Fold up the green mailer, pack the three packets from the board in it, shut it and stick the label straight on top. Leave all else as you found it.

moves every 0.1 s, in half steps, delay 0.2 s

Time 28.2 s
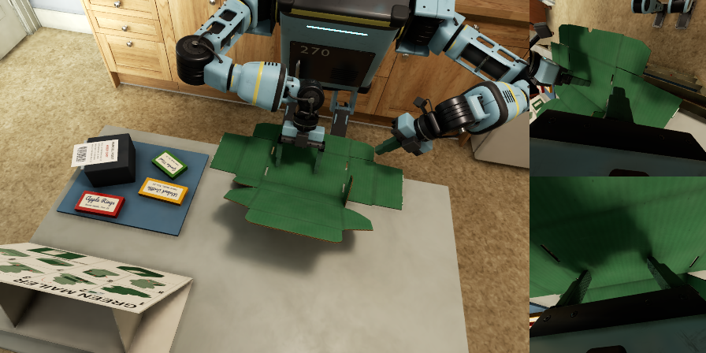C554 R534705406493593463598499480099e463643445 L590688412439578515575563481000e687653439

R499522507537500493500 L551566560511500541500
R499522507537500493500 L523588533510500539500
R500522509532502493500 L497600512510500535500
R501520506521502497500 L491568504506500522500
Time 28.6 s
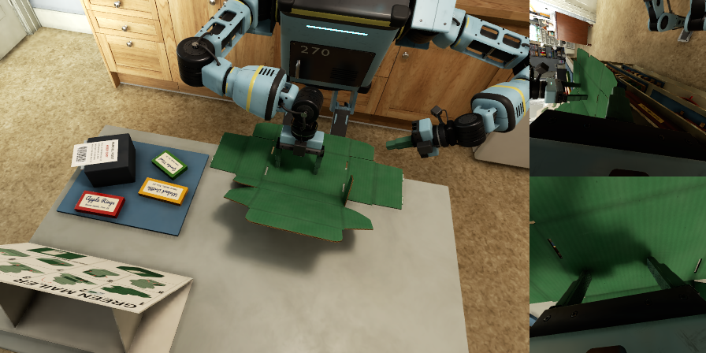C554 R534705406498599488598500480099e463644445 L602702427418553520551585487000e702650464

L496522502
hold
hold
hold
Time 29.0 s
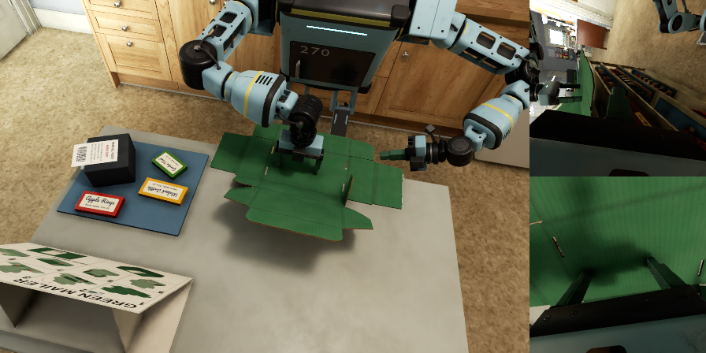C554 R534705406500600499598500480099e465646444 L601714428411540522539592491000e700658463

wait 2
L502498499
R501518506
L499500498
hold
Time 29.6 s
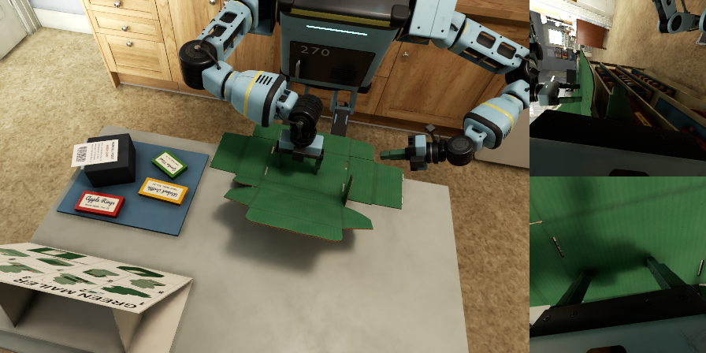C554 R534705406500600499598500480099e465646444 L601713428411541522539591490000e701658463

hold
L456504510e489514481
L411506523e475532463
L395506526e467540454
L403502525
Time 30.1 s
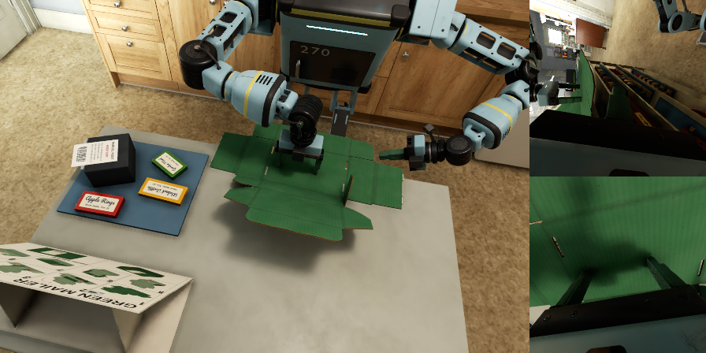C554 R534705406500600499598500480099e465646444 L598714428411541522539591490000e700659461

L432472520
L463440511498500496500
L483426502495500485500
L489422492493500472500
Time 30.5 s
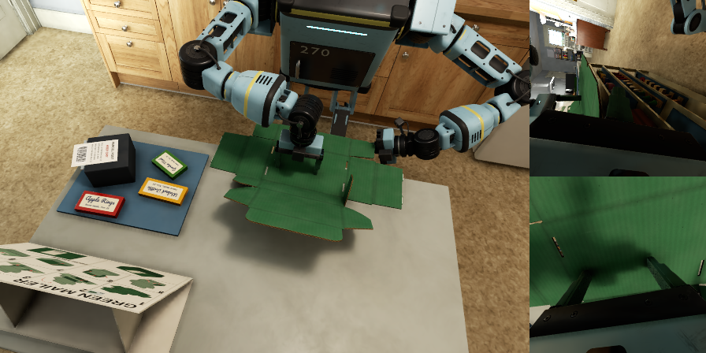C554 R534705406500600499598500480099e465646444 L578712434411541522539591490000e693666452

L489422472494500470500
L482428453493500472500
L474448433492502475500e452468434
L469468417493502477500
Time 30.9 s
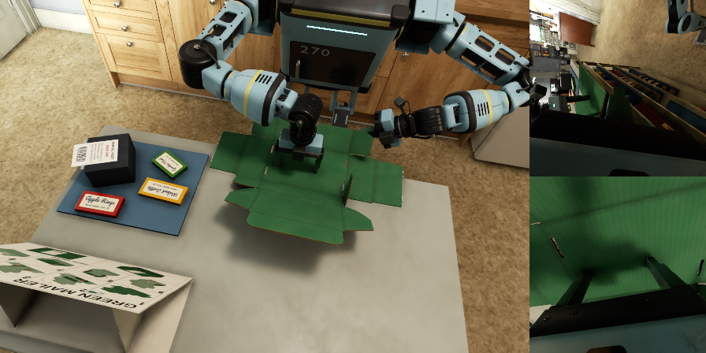C554 R533705407500600499598500481099e465646444 L575696432420557520555582487000e691656446

L465492419495500480500
L468510429495500485500
L479516452496498491500
L490512476499498498500
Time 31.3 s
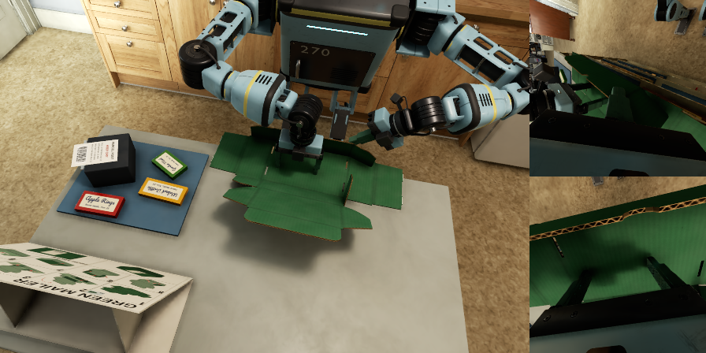C554 R534705406501600498598499479099e465646444 L570688417432571517569570483000e680651432

L501500497
L505496511500500504500
L520492541502500513500
L537492571504500518500
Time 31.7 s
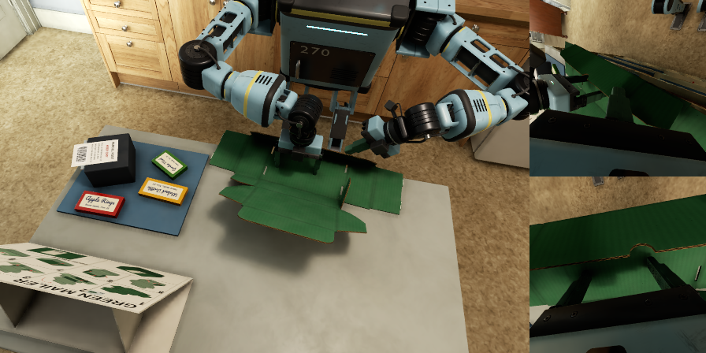C554 R533705406500600499598500479099e465646444 L567690412435574517572567482000e675651429

L558510561499500498500e557488554
L571528532495500476500
L576536519492500466500
L572534512491500464500
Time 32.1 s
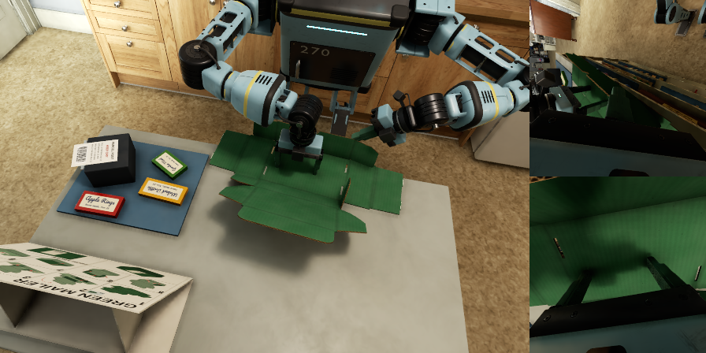C554 R533705406500600499598500479099e465646444 L575689424431571517568571483000e686650438

L546512484495500471500
L514490451497500479500
L481484429497502484500
L456490428497502486500e428488428
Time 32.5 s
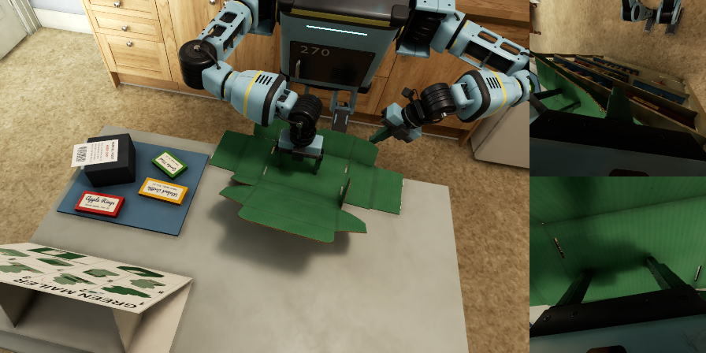C554 R533705406500600499598500479099e465646444 L589695425450586512583552480000e690647442

L433502444497500484500
L419512466497500484500
L416520501497500488500
L423524529497500493500
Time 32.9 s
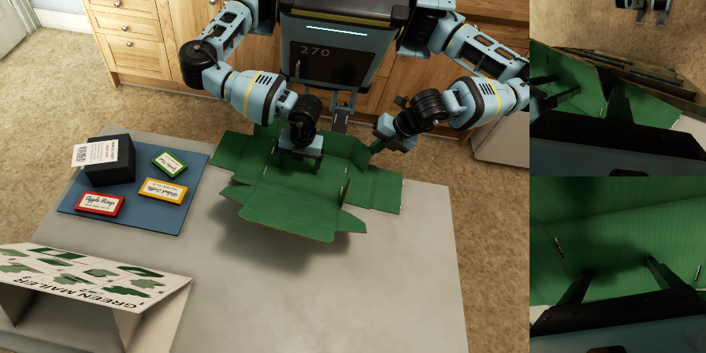C554 R533705406500600499598500479099e465646444 L580693411460591510589541478000e676645428

L442526550498500496500
L464524558e472506487
L485514538
hold
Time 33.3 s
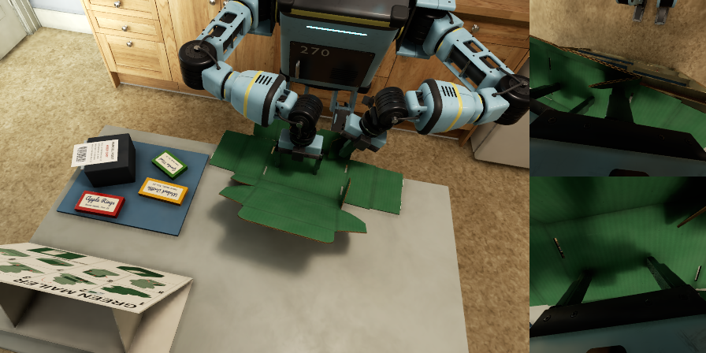C554 R533705406500600499598500479099e465646444 L565696414467594508591534477000e659646418

L502500495
L508496480
L530488452
L552480433501500502500
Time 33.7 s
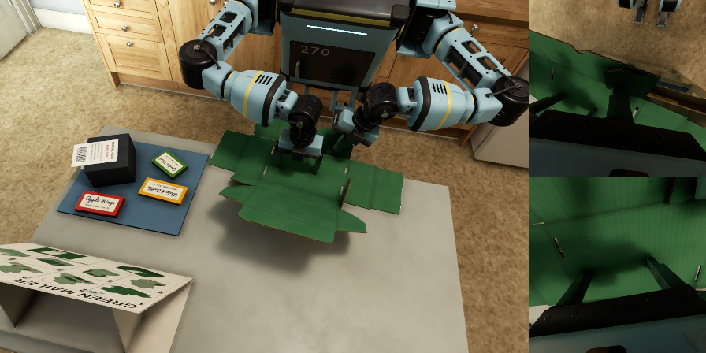C554 R533705406500600499598500479099e465646444 L562699420467594508591534477000e657646418

L566468452501500506500
L571454486502500508500
L550430511e553468532
L522416523501500502500e526458516
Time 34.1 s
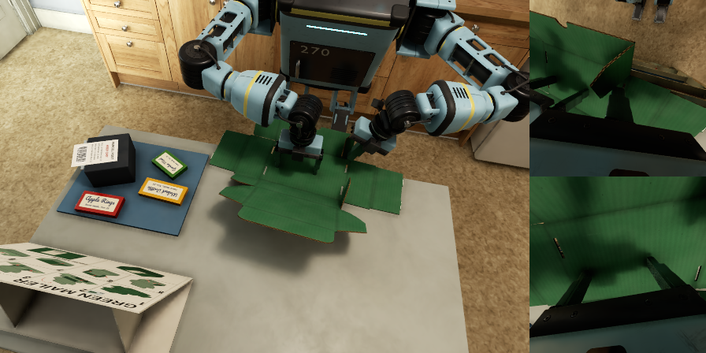C554 R533705406500600499598500479099e465646444 L572694410465593509590536477000e667645422

L506444517
hold
L500500500
hold
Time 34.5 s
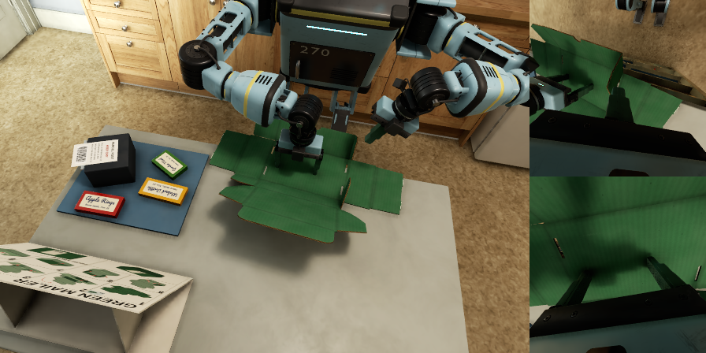C554 R533705406500600499598500479099e465646444 L580679413462592509589539477000e674639427

R501510506502498499460 L495500494499500498540
R494472510504500498460e487480506 L468500475497502488540
R481430516504502494460e471460514 L439500456495504476540
R451416528503504488460 L425500450491506469540
